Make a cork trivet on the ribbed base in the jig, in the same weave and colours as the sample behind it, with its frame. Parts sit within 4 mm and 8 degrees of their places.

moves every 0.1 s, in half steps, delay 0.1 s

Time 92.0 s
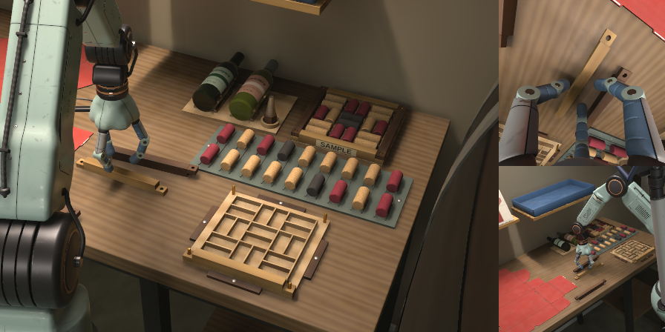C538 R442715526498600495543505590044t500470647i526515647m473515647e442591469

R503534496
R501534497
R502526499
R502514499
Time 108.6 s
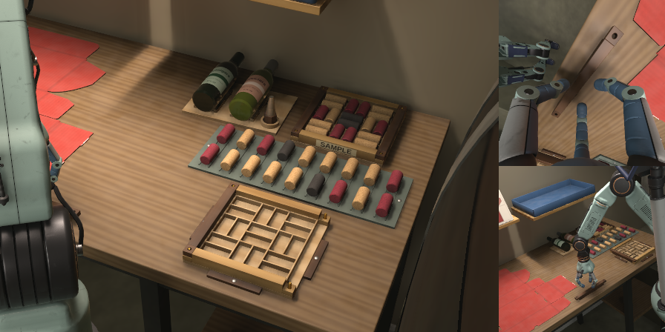C538 R404714505499600495538505593044t500470646i526515646m474515646e424583459

hold
hold
R502520499
R503538498
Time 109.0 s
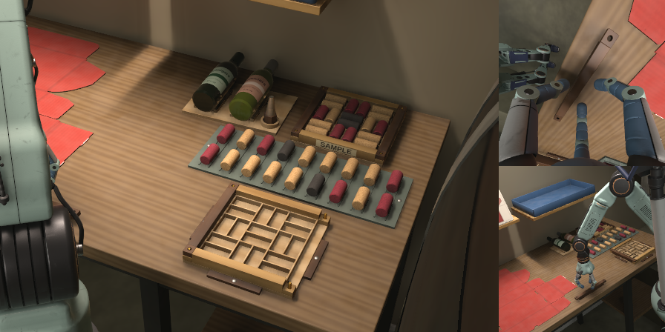C538 R403715505498600496540505591044t500470646i526515646m474515646e424583459

R504538500498498501500
R502526499
R502514499
hold
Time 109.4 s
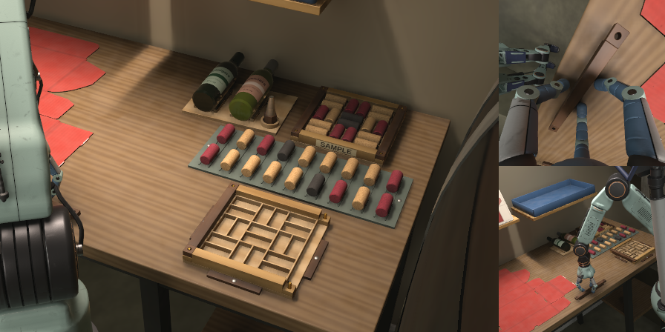C538 R403722504498600495540506592044t500470646i526515646m474515646e423587464

hold
Rt500505500i495497500m505497500
Rt500511500i490494500m510494500
Rt500511500i490494500m510494500
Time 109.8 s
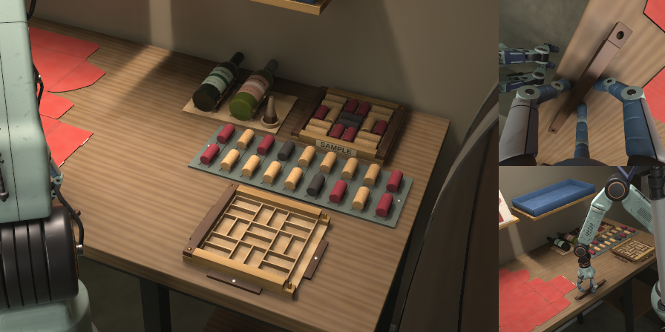C538 R404722504498600495540506592039t500472646i524514646m476514647e423587464

Rt500503500i498499500m502499500
Rt500503499i495497498m505497498
Rt500505497i493495496m507495496
hold
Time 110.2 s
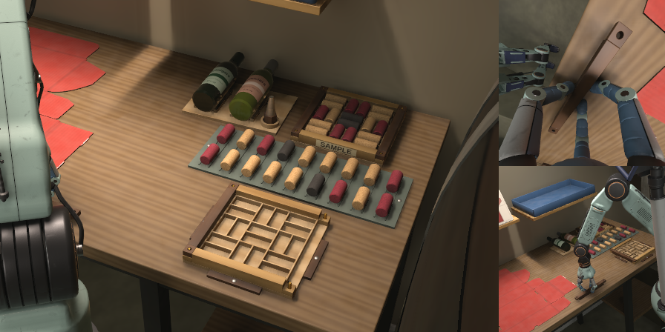C538 R404722504498600495540506592025t500479646i517510646m483510646e423587464

Rt500507498
Rt500507498i498497499m502497499
hold
Rt500507497i499496499m501496499
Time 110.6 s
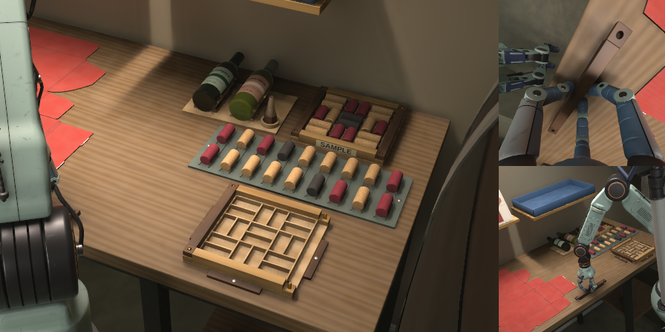C538 R404722504498600495540506592020t500479646i513509645m487509645e423587464

R500496500
R500480500
R502462499
R511454496
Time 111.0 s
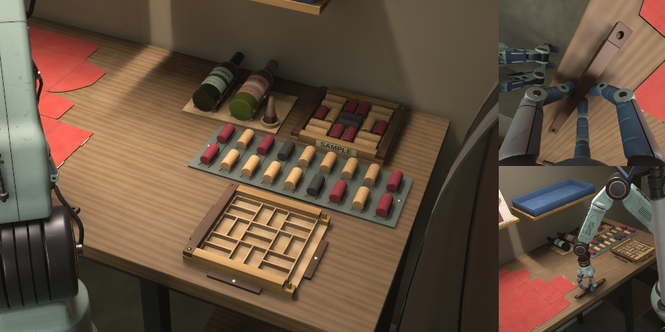C538 R404719505498600495540506592020t500480646i513510645m487509645e423586463

R526456492500498500500i499495499m501495499
R549466486500488500500
R574480481500478500500
R592490476499470498500i500495499m500495499
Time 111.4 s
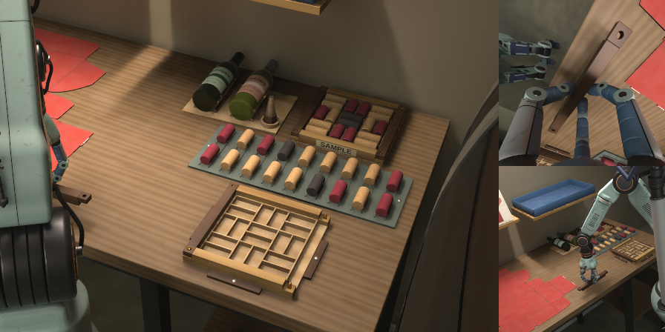C538 R412711502498600495534505594020t500479646i513509645m486509645e428580456

R599496472499466498500
R602500470500466500500
R603500472500466500500
R603500472499466498500
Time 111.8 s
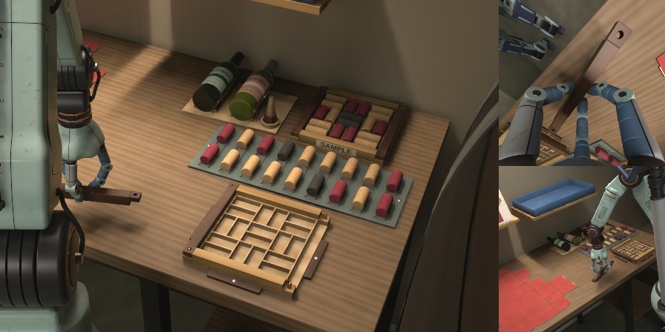C538 R434710496498600495509505599020t500479646i514509645m486509645e437577451

R603500472501466497500
R603500472501466497500i501495499m499495499
R602500470499466498500
R602500470499466498500
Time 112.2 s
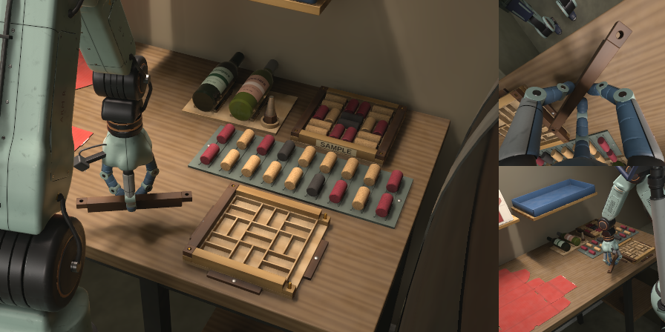C538 R457710491500600495483505598020t500479646i514509645m486509645e446575448

R605500471499466498500
R605500471499464498500
R605500471501464497500
R604502469500466496500
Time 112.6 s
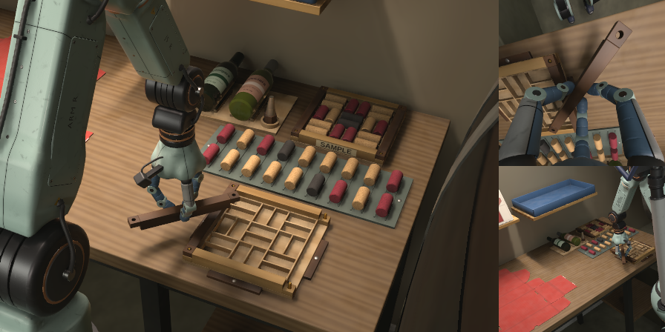C538 R480710484501600495457504590020t500479646i514509645m486509645e455575446

R604502469498466497500
R605500471499466498500
R605500471499466498500
R605502471499466498500
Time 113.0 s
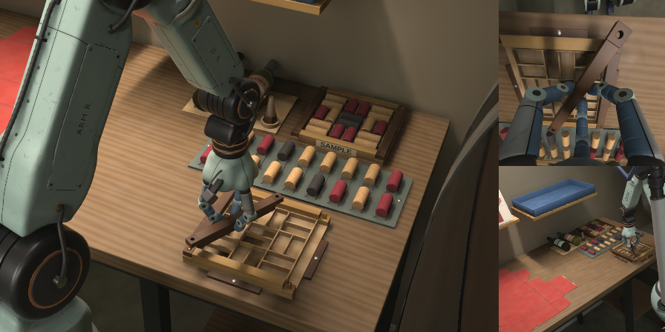C538 R502710478502600496436505577020t500479646i514509645m486509645e464577444

R604506469499464498500
R596508471501466497500
R585510475501466497500
R563510481499464498500
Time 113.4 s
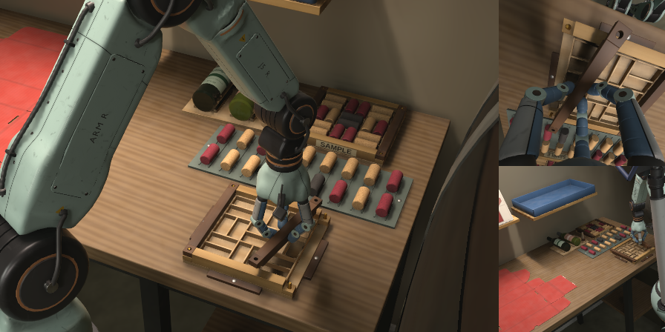C538 R524712472504600497418504557020t500479646i514509645m486509645e476581443

R543510487499468498500
R522506494499480498500
hold
hold
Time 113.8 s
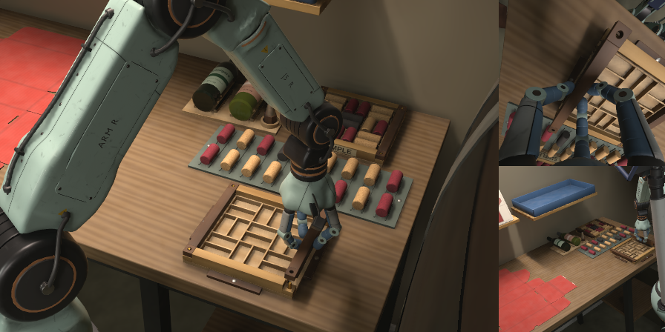C538 R532713470504600498408505540020t500479646i514509645m486508645e482585442

hold
R501512502507500505500
R501522502515500510500
R501520502511502508500
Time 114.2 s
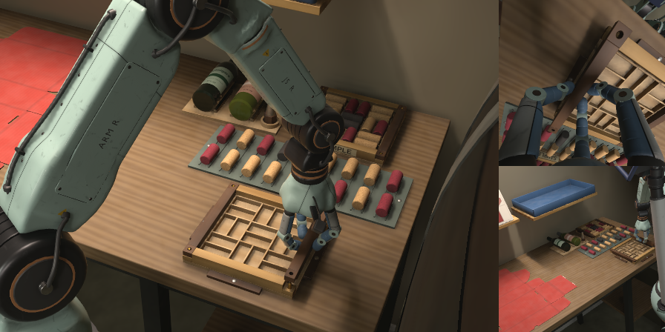C538 R532715470502600501408501540020t500479646i514509645m486508645e483585442

R500512500
R497508499
R499506498498500501500
R499506498
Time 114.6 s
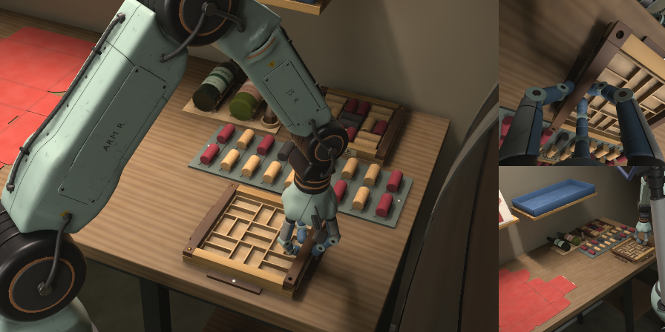C538 R532718470500600504409498541020t500479646i514508645m486508645e485587442

R500508500497500502500t500506497i496497498m504497498
R499508503t500504498i499499499m501499499
Rt500499499i505502501m495502501
R500504500t500495500i510504502m490504502
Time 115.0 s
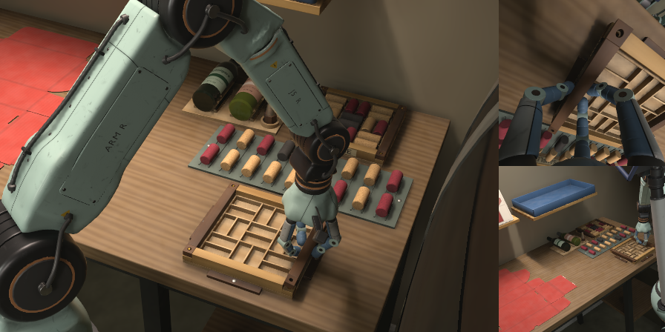C538 R532719470499600502409498541019t500478646i513509644m487509644e486588443

Rt500495501i511505503m489505503
Rt500496501i511505503m491504502
Ri509504503m492504502
Ri509504503m498501501
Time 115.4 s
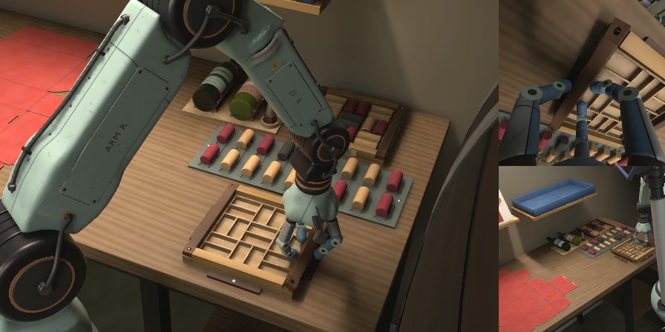C538 R532719471499600502409498541035t500473647i520512645m477513647e486588443

Ri509504503m501500500
Ri510505503
R499502498501500506500t500498500i513507503m499501500
R502500495505498518500i514507503m498501500
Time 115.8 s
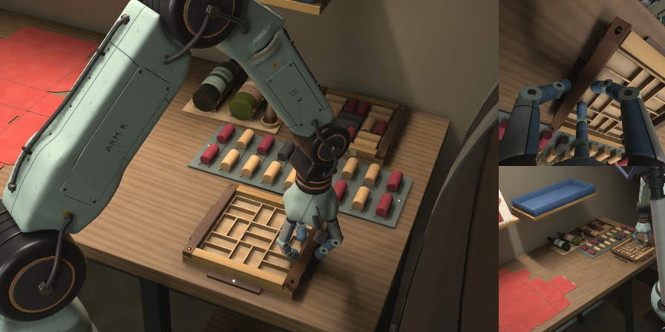C538 R532719471498600502409497541037t500472647i521512645m476514647e486588443

R503498494509498527500i514507503
R506496494510498526500i505502501
R505496497508498518500i496498499
Ri493497499
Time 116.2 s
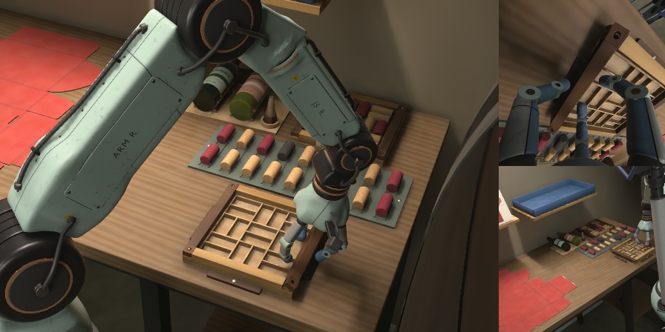C538 R533718470480598508410479539049t500471647i534519648m474515647e492592441

Ri493497499
Ri496498499
Rt500511499i491495499m509495499
Rt500513500i488493500m511494500
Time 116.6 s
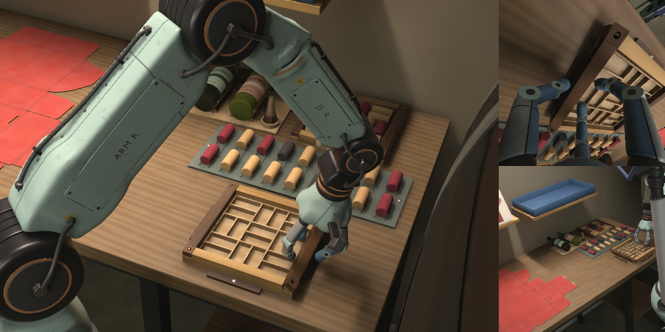C538 R533718470478597508411477538044t500471647i526515647m474515647e493593441

Ri489494500m511494500
Rt500501499i498499499m502499499
Rt500503496i497497496m503497496
Rt500504496i497497496m503497496
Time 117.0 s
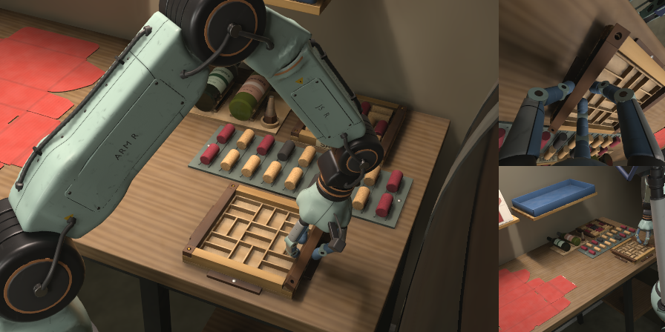C538 R533718470479597508411477538025t500479647i517511647m483511647e493592441

Rt500508497i493495497m507495497
Ri495496498m505496498
Rm504496499
Ri499496499m502496499
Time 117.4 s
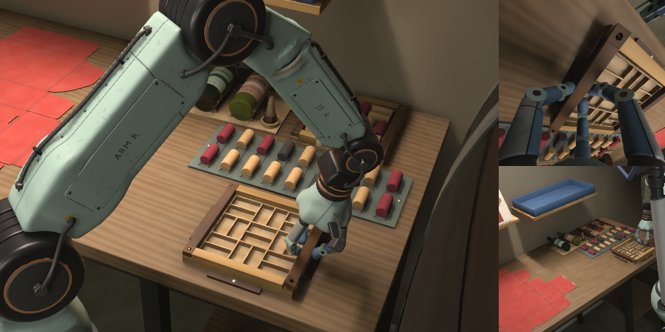C538 R533718470479597508411477538020t500480646i513510644m487510644e493592441

Rm501496499
R500500500498500497500
R498500501492502486500
R495498503486502476500
R492498502485500469500i497496498m503496498
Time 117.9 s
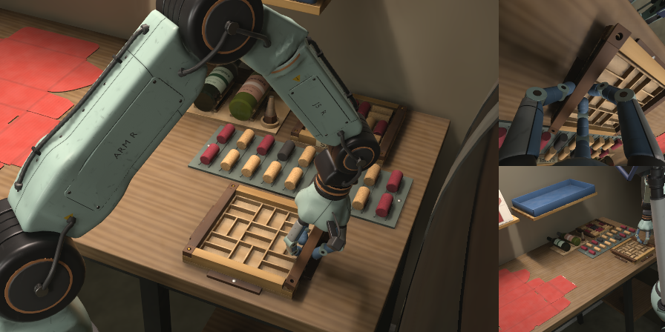C538 R533718470483598506410482540020t500480646i514510644m487510645e492591442

R495500503485500469500
R495502503486500471500
R495504503489500476500
R499506503
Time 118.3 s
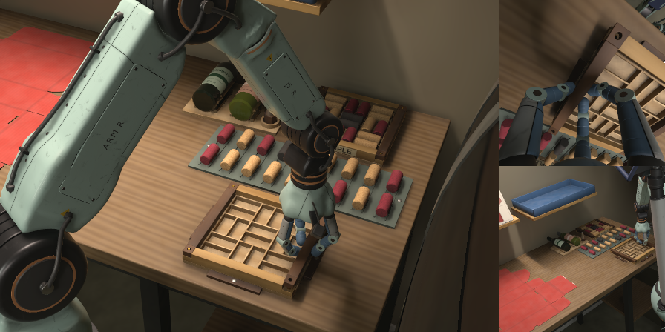C538 R532718470506600496409507540019t500480646i513510644m488510644e483587445

R500506500498500497500
R500504500
hold
hold
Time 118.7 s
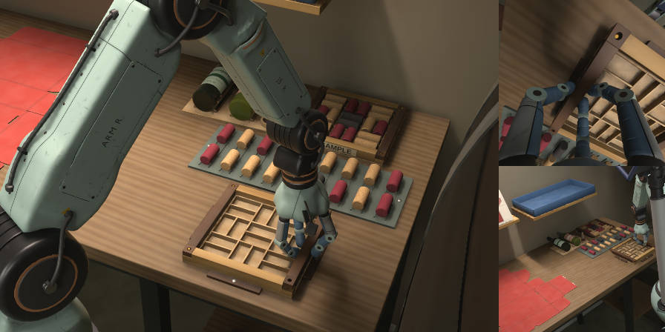C538 R532719470512599493409513540018t500480646i513510644m488510644e482587446

R500502500t500506498i499497499m501497499
R500504500t500502499i503499501m497499501
Rt500496500i508502502m491502502
Rt500494500i510504503m488504503
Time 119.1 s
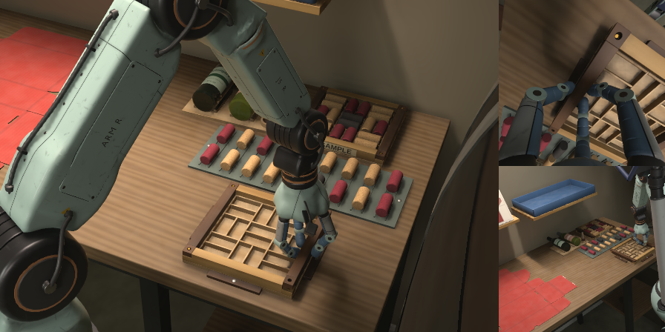C538 R532719470511599493409513540019t500479647i513510644m488509644e482587446

Rt500494500i512504503m487505503
Ri511505503m488505503
R500502500t500495500i514507503m485507503
R500492500499500498500t500485500i525513501m475514502
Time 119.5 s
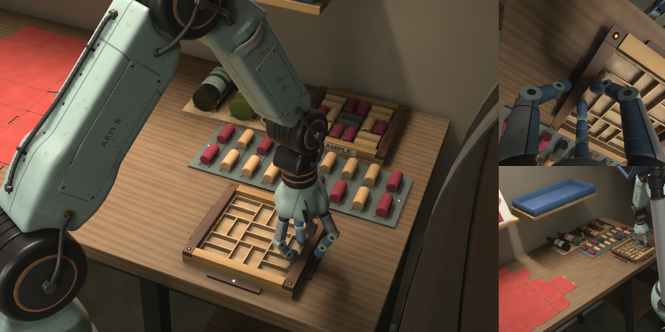C538 R532719470511599493409513540033t500472647i520512645m480512645e482587446

R500480500498500497500i526514501m474514501
R507470505499500494500t500490500m489507500
R519468513498500492500i501501500m501500500
R538476527496500493500i494497500m506497500
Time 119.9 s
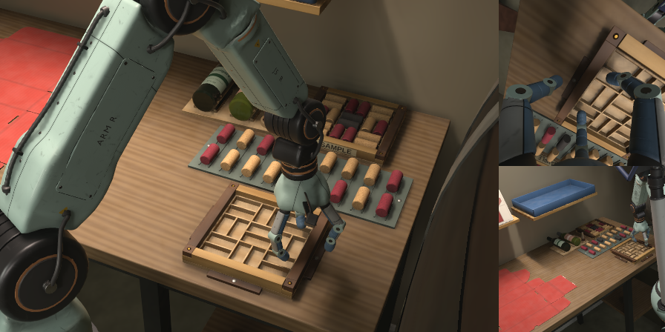C538 R533714471515599493410517540079t500458647i545525646m457524647e480585445

R556486538496500493500i492496500m505497500
R569492546496500493500
R575496552499500494500m502499500
R578500553498500492500
